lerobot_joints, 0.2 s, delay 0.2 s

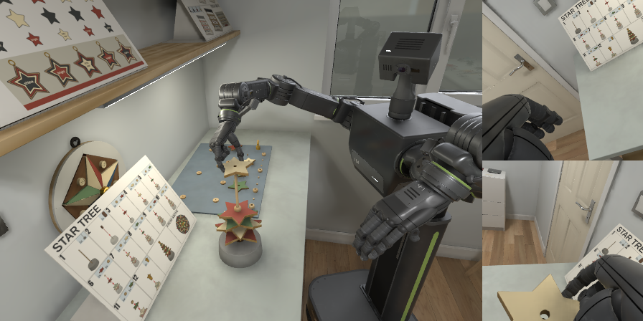R joints 112 15 -93 67 -63 57 -152, 579 81 316, -25 38 -89, 84 54 0, 34, tips 13 7 105, 12 69 105, 5 38 53, -8 36 47, -18 35 43. L joints 43 119 -16 112 115 -72 12, 363 438 345, 0 0 -100, -100 0 0, 81, tips 13 10 103, 18 -89 104, 3 -90 105, -11 -90 102, -24 -88 86. Torso joints 694. Base. Camera 635 746 704, -11 -86 -49, -99 15 -5
{"right_j1.pos": 112.0, "right_j2.pos": 15.1, "right_j3.pos": -93.0, "right_j4.pos": 67.5, "right_j5.pos": -62.8, "right_j6.pos": 56.6, "right_j7.pos": -151.7, "right_grip.pos": 42, "right_thumb_x.pos": 12.5, "right_thumb_y.pos": 7.1, "right_thumb_z.pos": 104.5, "right_index_x.pos": 12.3, "right_index_y.pos": 69.5, "right_index_z.pos": 105.3, "right_middle_x.pos": 5.2, "right_middle_y.pos": 37.8, "right_middle_z.pos": 52.5, "right_ring_x.pos": -8.1, "right_ring_y.pos": 35.5, "right_ring_z.pos": 46.7, "right_little_x.pos": -18.3, "right_little_y.pos": 35.1, "right_little_z.pos": 42.9, "left_j1.pos": 43.3, "left_j2.pos": 119.4, "left_j3.pos": -16.3, "left_j4.pos": 111.9, "left_j5.pos": 114.9, "left_j6.pos": -71.9, "left_j7.pos": 12.0, "left_grip.pos": 100, "left_thumb_x.pos": 12.6, "left_thumb_y.pos": 10.4, "left_thumb_z.pos": 103.3, "left_index_x.pos": 17.7, "left_index_y.pos": -89.1, "left_index_z.pos": 104.2, "left_middle_x.pos": 3.3, "left_middle_y.pos": -89.6, "left_middle_z.pos": 105.2, "left_ring_x.pos": -10.6, "left_ring_y.pos": -90.1, "left_ring_z.pos": 102.1, "left_little_x.pos": -23.7, "left_little_y.pos": -87.9, "left_little_z.pos": 85.7, "t1.pos": 694.1, "forward.pos": 0.0, "left.pos": 0.0, "turn_left.pos": 0.0}

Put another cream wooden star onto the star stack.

{"right_j1.pos": 111.2, "right_j2.pos": 15.4, "right_j3.pos": -93.4, "right_j4.pos": 68.5, "right_j5.pos": -63.5, "right_j6.pos": 55.5, "right_j7.pos": -151.4, "right_grip.pos": 23, "right_thumb_x.pos": 12.9, "right_thumb_y.pos": 23.6, "right_thumb_z.pos": 102.4, "right_index_x.pos": 13.7, "right_index_y.pos": 53.5, "right_index_z.pos": 103.4, "right_middle_x.pos": 5.2, "right_middle_y.pos": 37.8, "right_middle_z.pos": 52.4, "right_ring_x.pos": -8.2, "right_ring_y.pos": 35.6, "right_ring_z.pos": 46.5, "right_little_x.pos": -17.9, "right_little_y.pos": 34.3, "right_little_z.pos": 43.6, "left_j1.pos": 43.3, "left_j2.pos": 119.4, "left_j3.pos": -16.4, "left_j4.pos": 111.9, "left_j5.pos": 114.9, "left_j6.pos": -71.9, "left_j7.pos": 12.0, "left_grip.pos": 100, "left_thumb_x.pos": 12.6, "left_thumb_y.pos": 10.4, "left_thumb_z.pos": 103.3, "left_index_x.pos": 17.7, "left_index_y.pos": -89.1, "left_index_z.pos": 104.2, "left_middle_x.pos": 3.3, "left_middle_y.pos": -89.6, "left_middle_z.pos": 105.2, "left_ring_x.pos": -10.6, "left_ring_y.pos": -90.1, "left_ring_z.pos": 102.1, "left_little_x.pos": -23.7, "left_little_y.pos": -87.9, "left_little_z.pos": 85.7, "t1.pos": 694.2, "forward.pos": -0.1, "left.pos": 0.0, "turn_left.pos": 0.0}
